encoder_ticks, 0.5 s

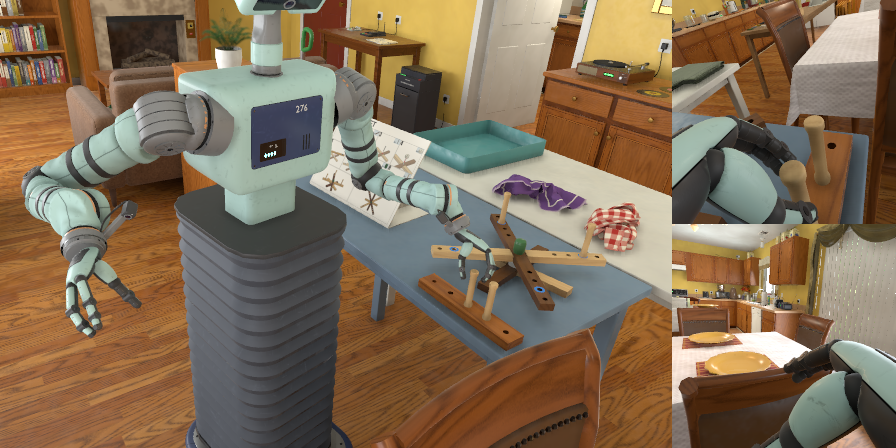R joints -47 37 42 144 47 -48 88, 271 -473 1111, 71 23 -66, 52 -81 28, 81, tips 13 -10 103, 18 89 104, 3 90 105. L joints -14 27 2 120 38 -66 75, 385 326 906, 30 -42 -86, -81 -59 0, 35, tips 13 -16 105, 20 -63 106, 6 -63 105. Torso joints 357. Base. Camera 932 -690 1606, -63 62 -47, 68 73 5
1513,2465,2521,3683,2585,1507,3048,81,13,-10,103,18,89,104,3,90,105,1892,2361,2068,3412,2478,1294,2899,35,13,-16,105,20,-63,106,6,-63,105,357,0,0,2048

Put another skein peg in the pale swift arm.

1513,2465,2521,3683,2585,1507,3048,81,13,-10,103,18,89,104,3,90,105,1892,2357,2064,3403,2469,1305,2894,20,13,-26,105,20,-54,106,6,-54,105,357,0,0,2048
